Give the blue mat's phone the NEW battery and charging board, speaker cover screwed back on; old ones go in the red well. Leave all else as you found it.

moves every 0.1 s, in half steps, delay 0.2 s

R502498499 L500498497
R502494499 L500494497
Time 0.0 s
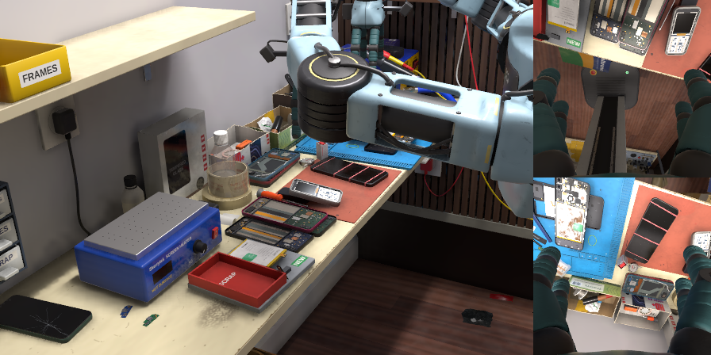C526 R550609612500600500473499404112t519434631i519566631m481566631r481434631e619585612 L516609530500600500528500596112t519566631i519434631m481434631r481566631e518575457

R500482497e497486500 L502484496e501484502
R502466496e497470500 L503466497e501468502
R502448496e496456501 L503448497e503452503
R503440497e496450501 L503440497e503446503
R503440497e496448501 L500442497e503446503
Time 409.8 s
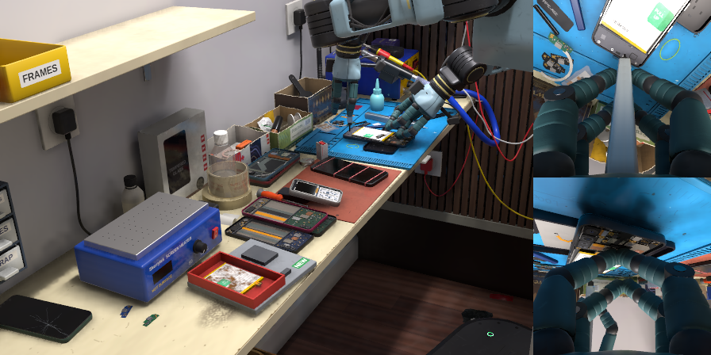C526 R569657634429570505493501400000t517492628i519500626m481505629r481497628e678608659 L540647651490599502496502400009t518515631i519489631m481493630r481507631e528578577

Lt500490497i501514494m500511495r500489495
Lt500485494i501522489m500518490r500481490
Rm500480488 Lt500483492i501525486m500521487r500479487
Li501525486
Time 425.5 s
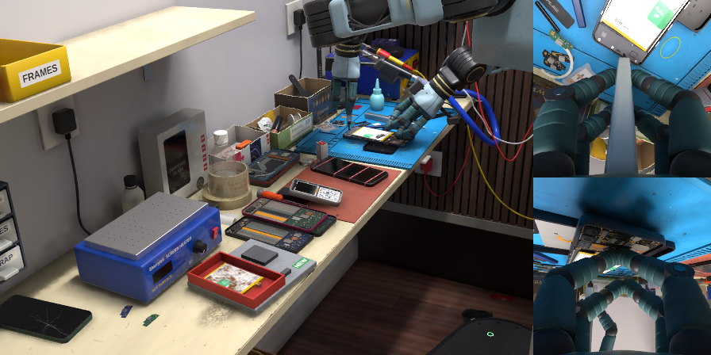C526 R569657634429570505493500400000t517491628i519501626m481506630r481496629e678608659 L539647651490599502496502400007t518513631i519490631m481495630r481505630e527577577

hold
hold
L498508497500476500500
L498508492500448500500
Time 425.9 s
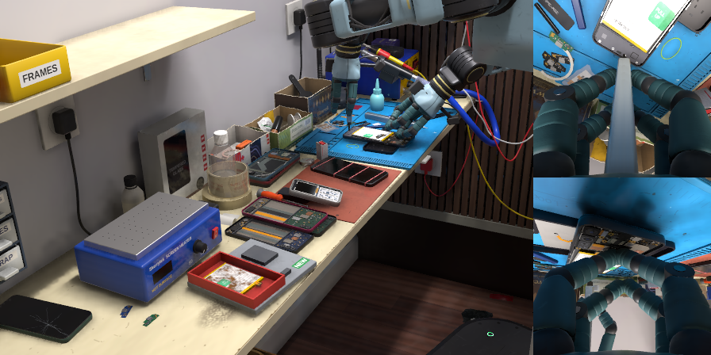C526 R569657634429570505493501400000t517491628i519501626m481506630r481496629e678608659 L540647651490599502496502400007t518513631i519490631m481495630r481505630e528578577

L499506487500410500500
L501506483500382500500
L505508481500362500500
L508508483500354500500
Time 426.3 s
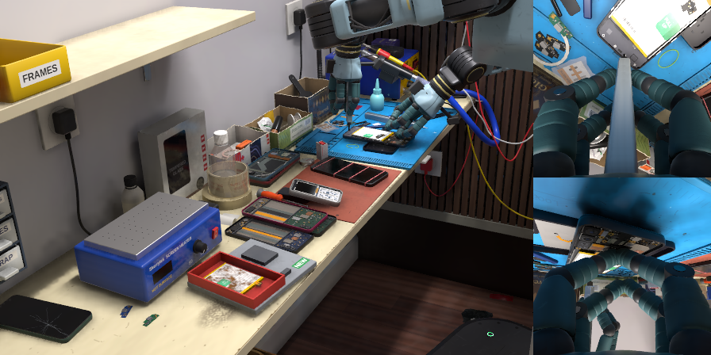C526 R569657634429570505493501400000t517491628i519501626m481506630r481496629e678608659 L539647650490600500527502404007t518513631i519490631m481495630r481505630e528578577

L512508486497350499500
L514508489497350499500e515526502
L519508493498350501500
L518508496498350501500
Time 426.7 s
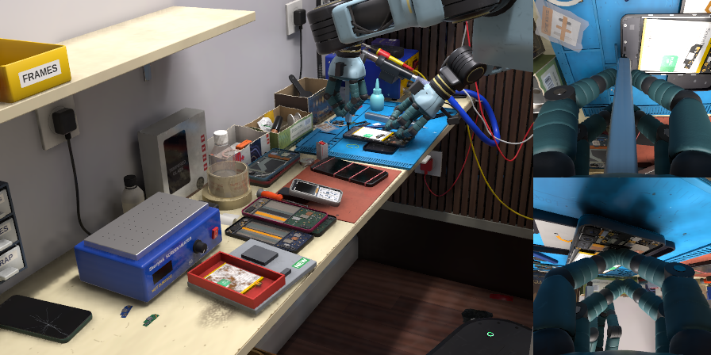C526 R569657634429570505493501400000t517491628i519501626m481506630r481496629e678608659 L541647647494600493589502454007t518513631i519490631m481495630r481505630e529580577

L519508500498350501500
L516508504500350500500
L516506507500350500500
L512506512499350498500
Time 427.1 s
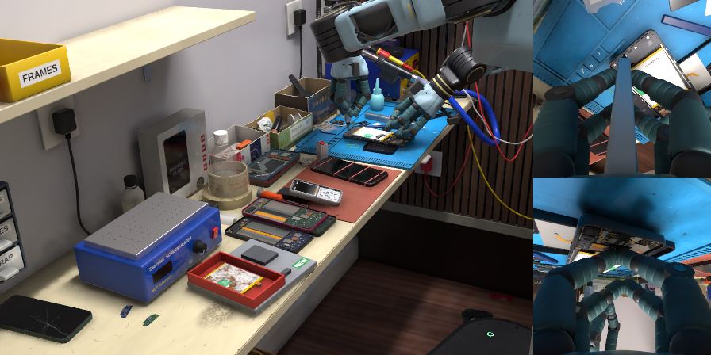C526 R569657634429570505493501400000t517491628i519501626m481506630r481496629e678608659 L545647646502600491593502536007t518513631i519490631m481495630r481505630e531584577

L509508515499350498500e510526494
L506508517499352498500e512528493
L503508520499352498500e511528491
L498508520499350498500e511526491
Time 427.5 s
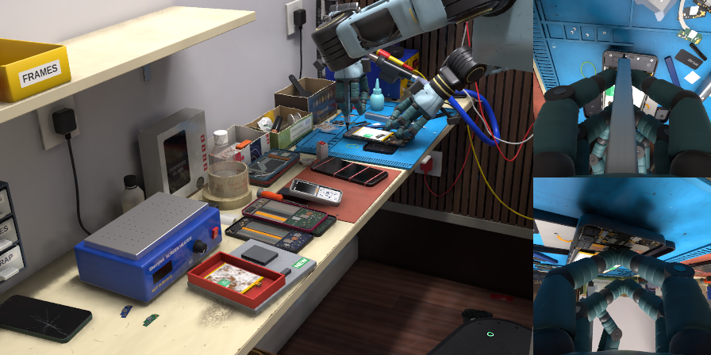C526 R569657634429570505493501400000t517491628i519501626m481506630r481496629e678608659 L547647648509600496535501594007t518513631i519490631m481495630r481505630e532587576

L494508520499350498500e510526489
L490508518500350500500
L486508516500350500500
L484508512500350500500
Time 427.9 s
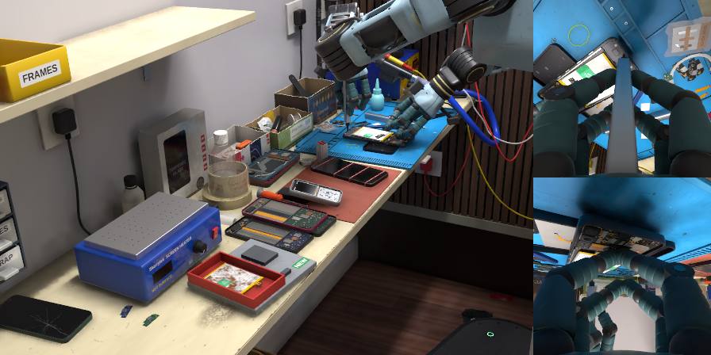C526 R569657634429570505493501400000t517491628i519501626m481506630r481496629e678608659 L548647652510599503453501588007t518513631i519490631m481495630r481505630e534591575

L481508511500350500500
L480508505502352499500
L478508502502352499500
L479508496502354499500
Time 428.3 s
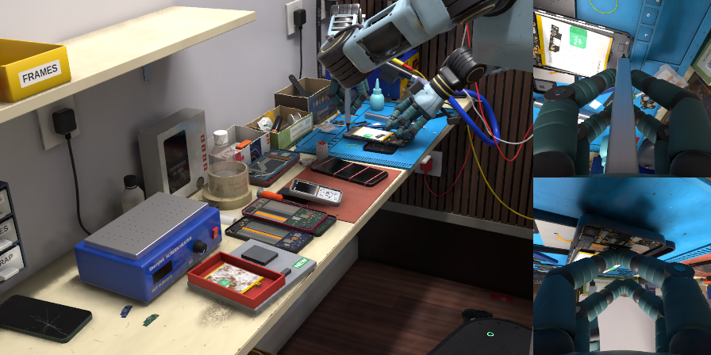C526 R569657634429570505493501400000t517491628i519501626m481506630r481496629e678608659 L545647654504600509403501523007t518513631i519490631m481495630r481505630e535595573

L484508496500374500500t501485493i499526485e522524498
L487506494500400500500e521520499
L492502495500438500500
L495494499500472500500i499525485
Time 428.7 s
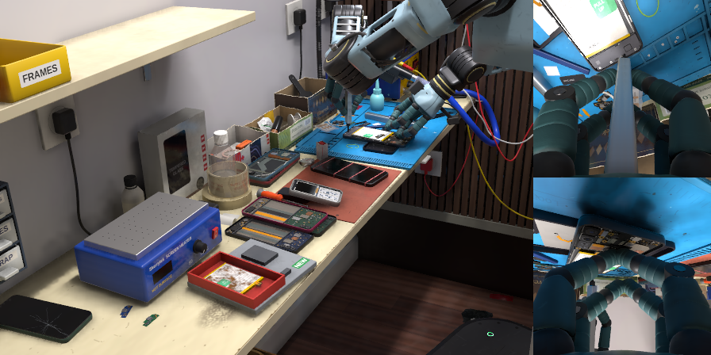C526 R569657634429570505493501400000t517491628i519501626m481506630r481496629e678608659 L542647654496600509414502448007t518513631i519490631m481495630r481505630e538598573

L498490501500512500500i499525485
L505488504500548500500i499526485
L511490503501590502500i499526485
L515496502500622500500i499526485
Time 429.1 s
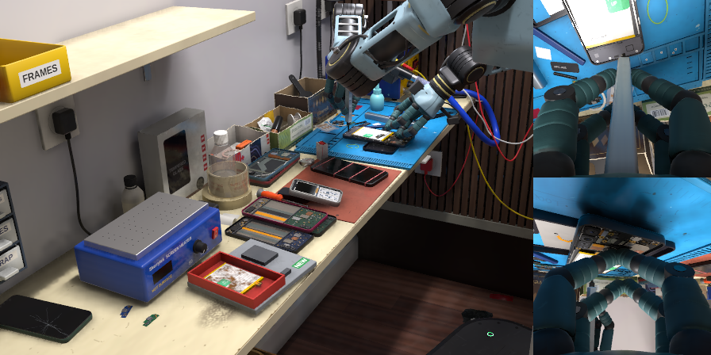C526 R569657634429570505493500400000t517491628i519501626m481506630r481496629e678608659 L541646654495600508422502438007t519513631i519490631m481495630r481505630e539599573

L516498500500642500500i499526485
L516500495499650498500i499526485
L514498489499652498500
L514498484500652500500
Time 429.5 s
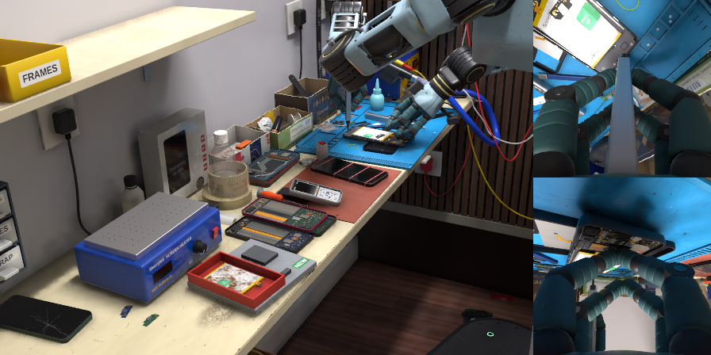C526 R569657634429570505493500400000t517491628i519501626m481506630r481496629e678608659 L544645654501600510400501500007t519513631i519490631m481495630r481505630e536596573

L512500481500652500500e487482501
L508500479500652500500e490484503
L504500476499654498500
L499498475499654498500
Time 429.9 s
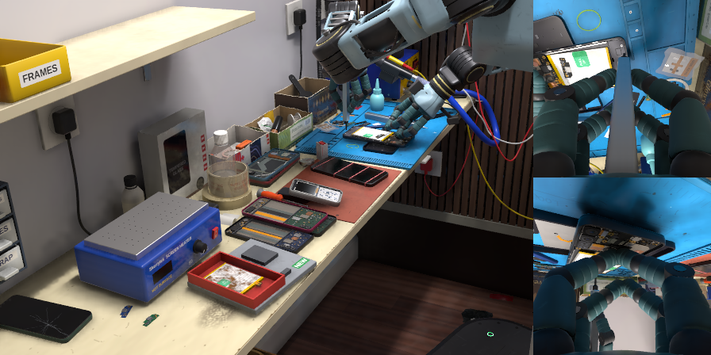C526 R569657634429570505493501400000t517491628i519501626m481506630r481496629e678608659 L547645651508600505436501577007t519513631i519490631m481495630r481505630e533592573

L493500474499654498500
L491500473500652500500
L487500475500652500500
L484500477500654500500
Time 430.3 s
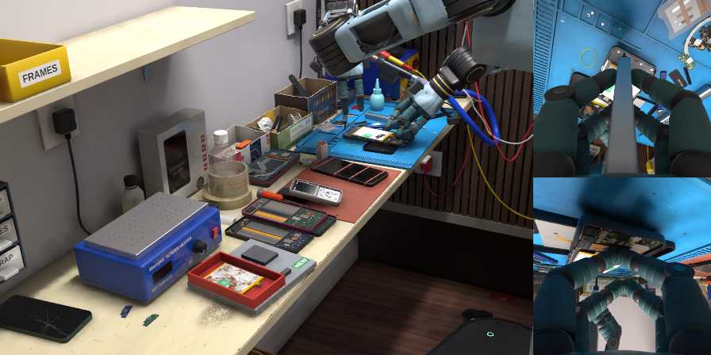C526 R569657634429570505493500400000t517491628i519501626m481506630r481496629e678608659 L546645647509600497519502598007t519513631i519490631m481495630r481505630e531589574

L480500482500654500500
L477500486500654500500
L478500490498652501500e490482499
L475500494498652501500e490484499
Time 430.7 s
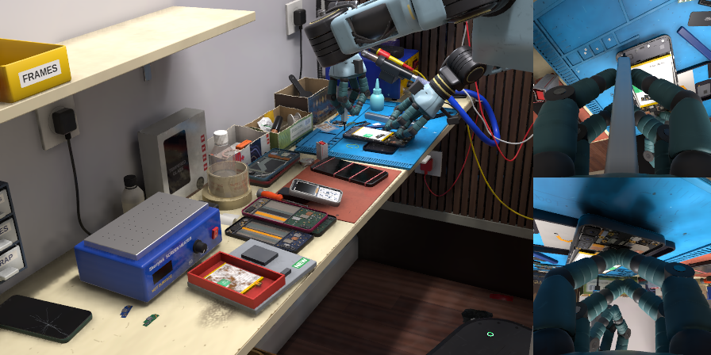C526 R569657634429570505493500400000t517491628i519501626m481506630r481496629e678608659 L543645643503600491588502548007t519513631i519490631m481495630r481505630e529585574

L477500500498652501500
L478500506499652498500
L481500511499654498500
L485500514500654500500
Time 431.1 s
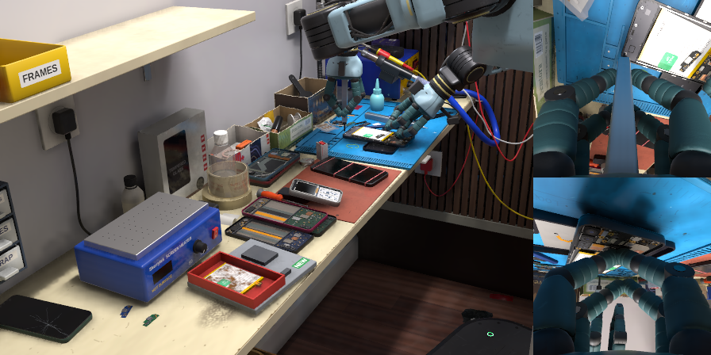C526 R569657634429570505493500400000t517491628i519501626m481506630r481496629e678608659 L539645643494599492593502463007t519513631i519490631m481495630r481505630e527582574

L489500516500652500500
L494500518500644500500
L497504514500604500500
L498508508500558500500
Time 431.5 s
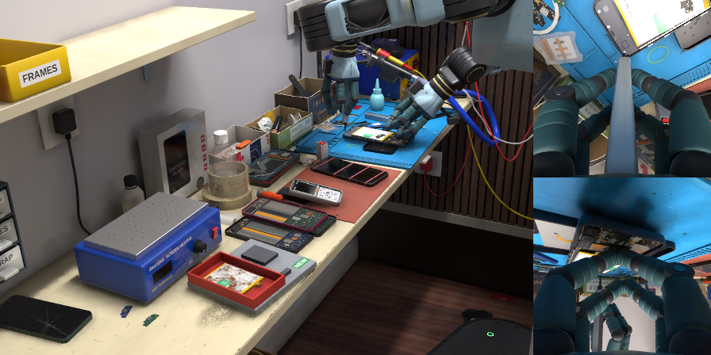C526 R569657634429570505493501400000t517491628i519501626m481506630r481496629e678608659 L537645646490600499531502405007t519513631i519490631m481495630r481505630e525578573

L499514503
L500516500
L500512500
hold
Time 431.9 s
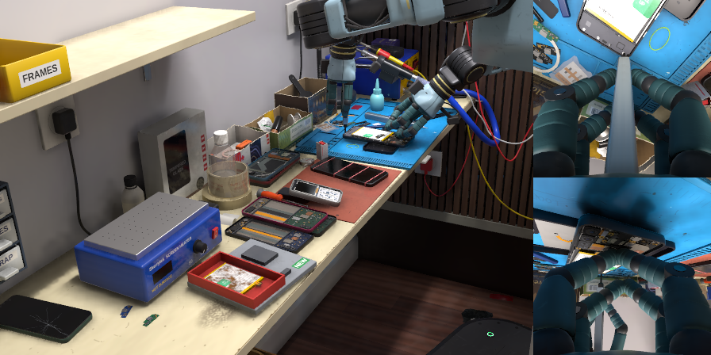C526 R569657634429570505493501400000t517491628i519501626m481506630r481496629e678608659 L536647647490599502496502400007t519513631i519490631m481495630r481505630e524577573

hold
L500504500
L500500500
L500492500
L500484500
R501516502 L498476501
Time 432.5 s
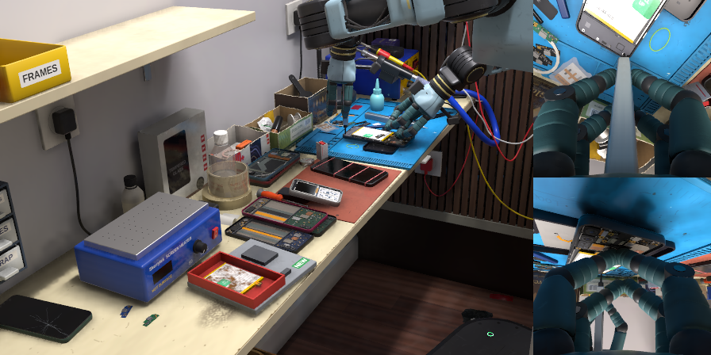C526 R569657634429570505493501400000t517491628i519501626m481506630r481496629e678608659 L537647647490600502496502400007t519513631i519490631m481495630r481505630e524577573

R500514500 L497474499
R500508500 L499480498
R501498502t501510495m500480488r500517490 L499486498
R502484503498502497500t501508498i500492497m500485492r500512494
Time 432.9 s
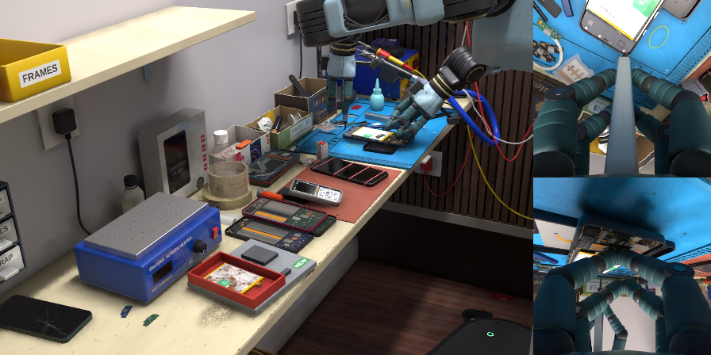C526 R569657634429570505493500400000t517491628i519501626m481506630r481496629e678608660 L536644647490599502496502400007t519513631i519490631m481495630r481505630e524576573

R505468509499504494500t501499501i500505502m500499498r500498500 L501494497
R516456526497508488500t501495502i500513504m500508501r500490502
R529452543495514477500t501493501i500515504m500510501r500488502
R542456566493520465500t501493501i500513503m500510501r500489502
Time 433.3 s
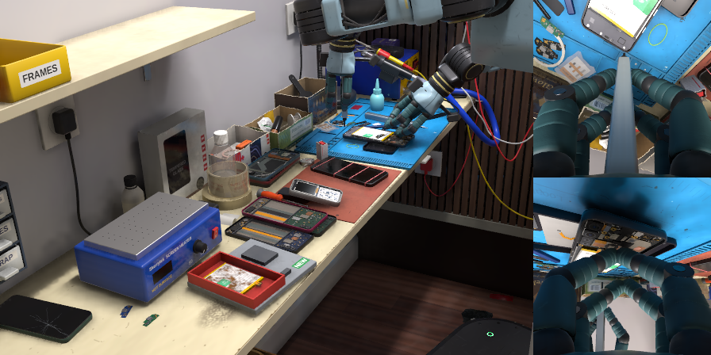C526 R569655635430571505492500400000t518490630i519502627m481507630r481495629e678608660 L536642647490600502496502400007t519513631i519490631m481495630r481505630e523575572

R549458580492528456500i500507501
R550466582489536455500m500503500
R546472575487544456500
R536480560485554464500
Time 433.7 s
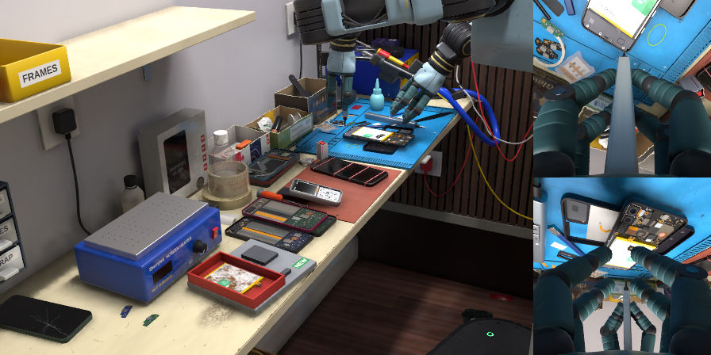C526 R575648644443582509481498402018t519483631i519517631m481517631r481484631e678602666 L536642647490600502496502400007t519513631i519490631m481495630r481505630e523575572

R527486549485564472500
R522492540485570476500
R518494538485572479500
R516494537485570479500
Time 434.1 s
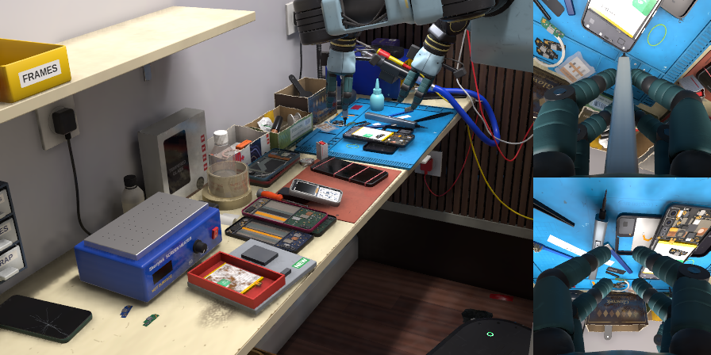C526 R582645656465593515454497411019t519482631i519518631m481518631r481482631e675600669 L536642647490600502496502400007t519513631i519490631m481495630r481505630e523575572

R514494534486566481500
R511496526491554485500
R509498518494540490500
R506498510496522493500
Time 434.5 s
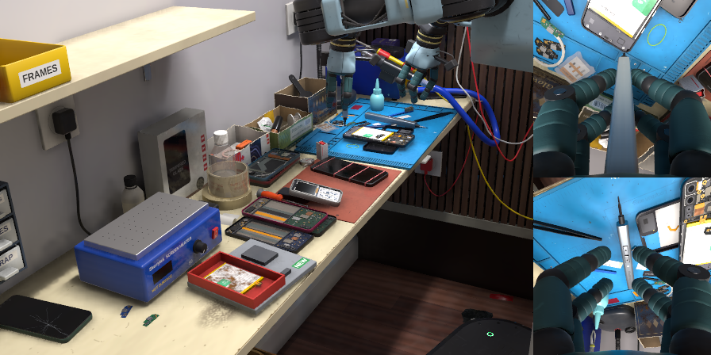C526 R585644663483597516423497436019t519482631i519518631m481518631r481482631e669602668 L536642647490600502496502400007t519513631i519490631m481495630r481505630e523575572

R505498504
hold
hold
hold
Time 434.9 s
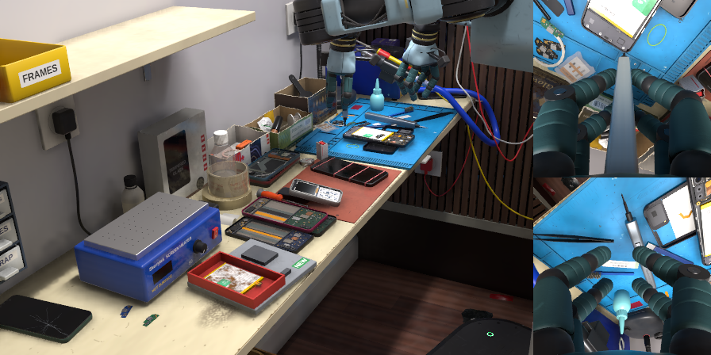C526 R587644665491598515413500451019t519482631i519518631m481518631r481482631e666603668 L536642647490600502496502400007t519513631i519490631m481495630r481505630e523575572

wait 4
Rt500497501i500503501m500502501r500497501
Rt500486504i500514504m500514504r500486504
Rt500469504i500531504m500531504r500469504
Rt500461500i500541500m500541500r500459500
Rt500467496i500536496m500536496r500464496
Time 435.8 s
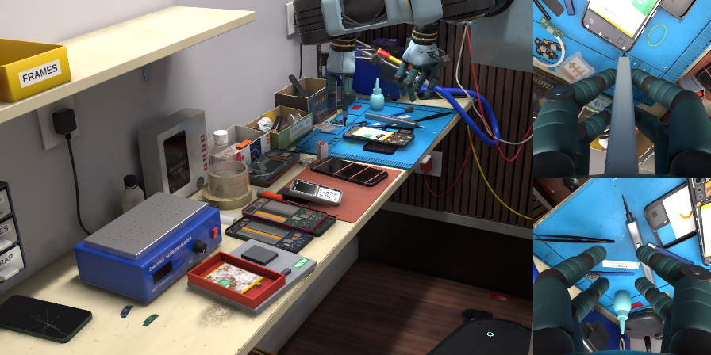C526 R587644665491598515413500451035t519473634i519525634m481525634r481475634e666603668 L536642647490600502496502400007t519513631i519490631m481495630r481505630e523575572

hold
hold
Ri500504499m500504499
hold
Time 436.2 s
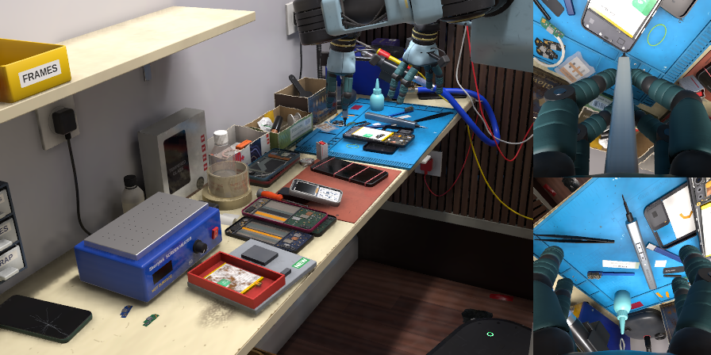C526 R587644665491598515413500451112t519436632i519564632m481564632r481436632e666603668 L536642647490600502496502400007t519513631i519490631m481495630r481505630e523575572

R500498500500506500500t500511500i500489500m500489500r500511500 L503498498500502500500
R499498503498514501500t500504501i500493502m500493502r500506502 L503494498
R496496509496532500500t500502500i500497500m500497500r500503500 L510492497500508500500
R495494515490550499500t500510499i500490499m500490499r500510499 L516492495500516500500
R494492520487566498500t500510499i500491499m500491499r500509499 L526494493500526500500
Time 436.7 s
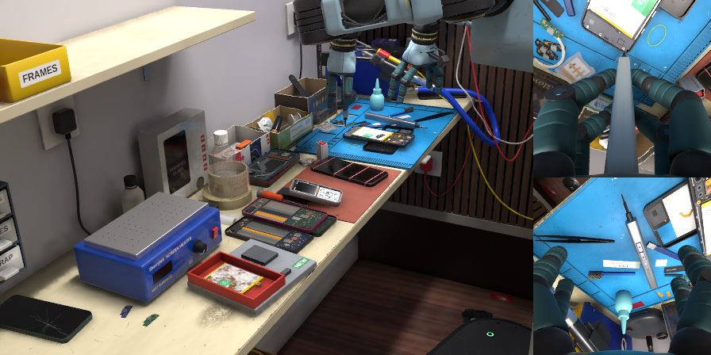C526 R587644666492599515411499454102t519441632i519559632m481559632r481441632e666603668 L537642647490600502496502400007t519513631i519490631m481495630r481505630e523575572

R493490523485576498500t500510499i500491499m500491499r500509499e472504496 L534496491500534500500
R492490526483582499500t500510495i500490497m500490498r500510498e475494506 L541500491500540500500
R489490528484584500500t500512489i500489492m500489493r500511493e479482515 L546502491500544500500e499484505
R483492527487584501500t500518483i500487486m500487487r500513487e475484513 L552502494501546497500e503416528
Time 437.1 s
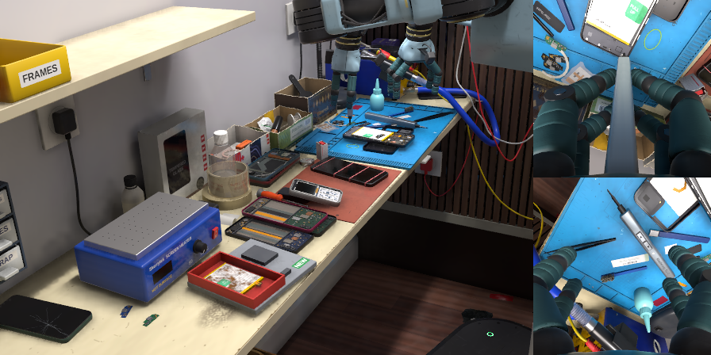C526 R586643669497599510401498485084t519450631i519551631m481551631r481449631e663604666 L540641647490599503483502401007t519513631i519490631m481495630r481505630e523574572

R475492525491582501500t500514485i500484483m500484483r500516483e469480514 L535502493499536498500e511366540
R473494521493570500500t501510489i500487486m500487485r500513485e469486510 L512500493e514382534
R479496512496544500500t500503496i500490490m500490489r500510489
R489498505498522501500t500503498i500497497m500497496r500504496
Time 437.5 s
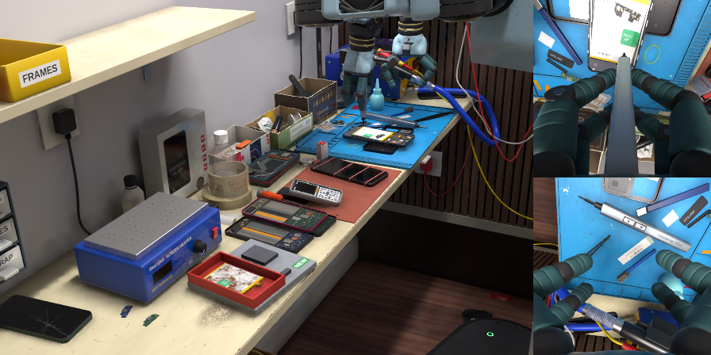C526 R584642673500600502406499533049t518470615i519535619m481535620r481465620e659602668 L549642646492599506459502409007t519513631i519490631m481495630r481505630e523564575

Ri500498497m500498497r500502497
Rt500502499i500498499m500498499r500503499 L500498496
Rt500500499i500499499m500499499r500501499
Rt500501499i500498499m500498499r500502499
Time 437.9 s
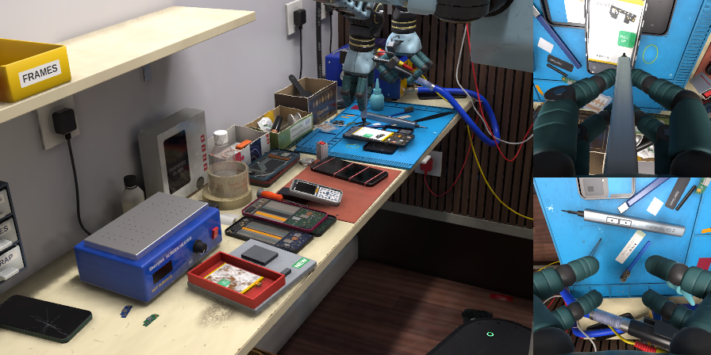C526 R581642675500600500414500551035t519475610i519526611m481526611r481474611e656601669 L548642645492600505457501410007t519513631i519490631m481495630r481505630e524556577

R495498499500506500500 L505498497500496500500
R487498501500518500500t499500500i500499500m500499500r500500499 L512500493500490500500t500485494
R473498505500536500500t500499500i500501500m500501500r500499500 L528500485500478500500
R460498508500554500500m500501500 L542502477502468499500
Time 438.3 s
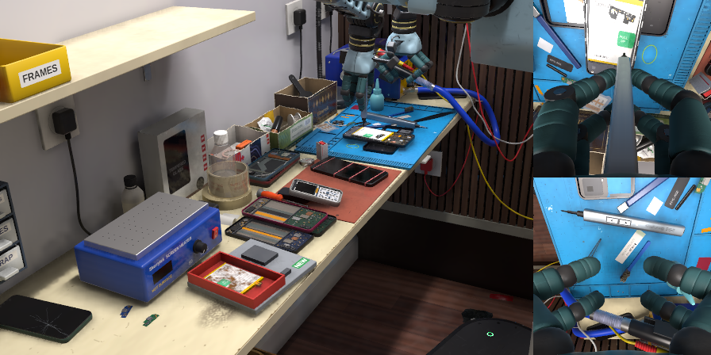C526 R581642675500600500415500552033t519476609i519524609m481525609r481476609e656601669 L548641645492600505457501410007t519513631i519490631m481495630r481505630e524556577

R449496512503570501500 L552502471502458499500
R443496514503578501500t500499501i500502501m500501501r500498501 L557504467502454499500
R440496513503582501500m500501501 L558506469500454500500
R438498510501584502500t500498502i500502502m500502502r500498502 L557508470499456498500
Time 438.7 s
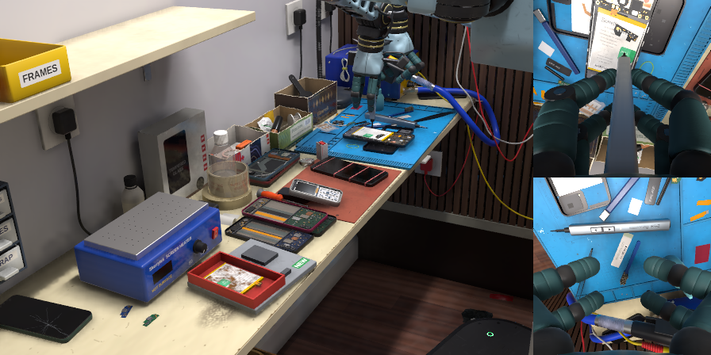C526 R575642677500600500431500573034t519475609i519525610m481525610r481475609e649602667 L554642642492600504472502404007t519513631i519490631m481495630r481505630e525555578

R437500501501584502500t500498502i500502502m500502502r500498502 L545514475499464498500
R438504491501584502500r500498502 L534518482499474498500
R436508480503584501500t500495504i500505504m500505504r500495504 L519520489500484500500
R436508476503582501500 L510520494
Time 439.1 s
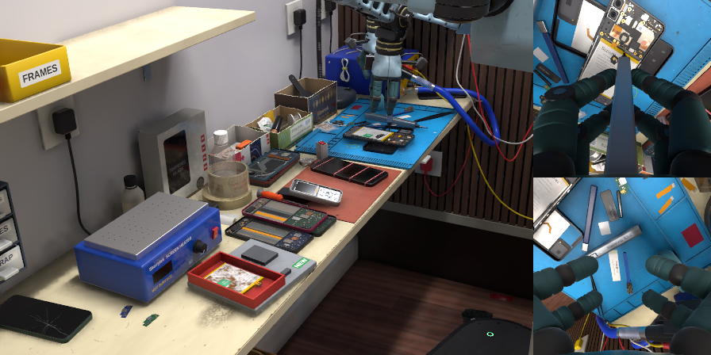C526 R565642679501600500472500596038t519473611i519527611m481527611r481473611e638602663 L563643638491600502497502400007t519513631i519490631m481495630r481505630e527556580

R453506480503562501500e455486480 L504514495
R473502486501536502500e480480503 L501508497
R488500491501518502500t500497502i500503502m500504502r500496502e497478518
R481504488501530502500i500503502m500503502r500497502e487478510 L502502499
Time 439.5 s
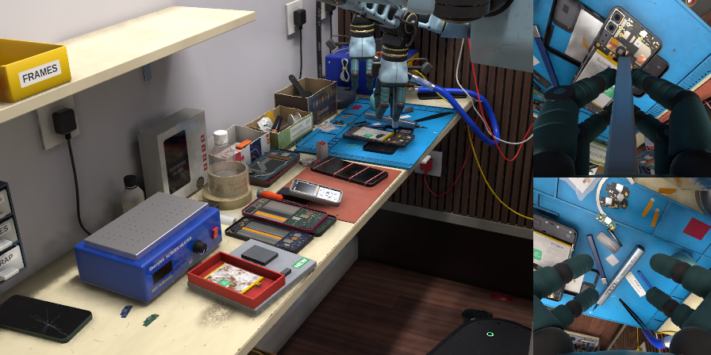C526 R555643676501600500517500598046t519469615i519531615m481531615r481469615e628600658 L565647636491600501504502400007t519513631i519490631m481495630r481505630e528558582

R465510477501548502500r500497502e468482489 L502504499
R455520457501552502500
R455528438501544502500
R462534422501528502500
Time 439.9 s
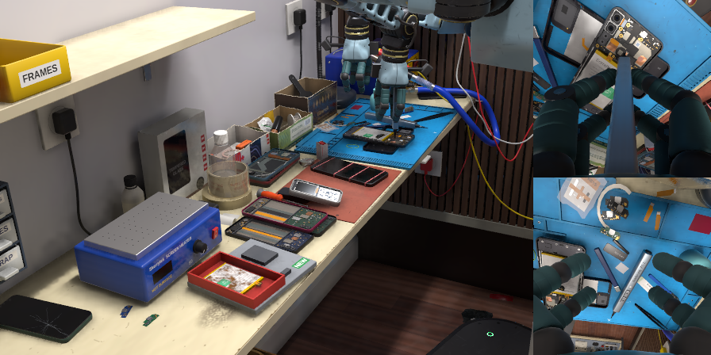C526 R552644674501600500535499594052t519466617i519534617m481534617r481466617e626597659 L565647636491600501504502400007t519513631i519490631m481495630r481505630e528558582

R470538413
R479540419
R487540433e490512476
R494538455e495504489
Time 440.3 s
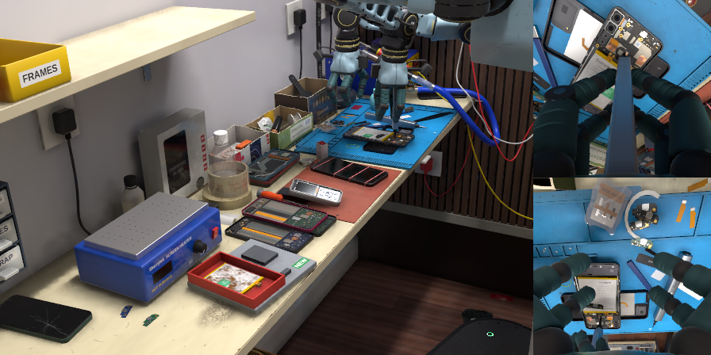C526 R545649663501600500553499585052t519466617i519534617m481534617r481466617e620598652 L565647636491600502504502400007t519513631i519490631m481495630r481505630e528558582

R499536475e498500497 L499504498500500500500
R503528489e499502498
R504520495e500502500
hold
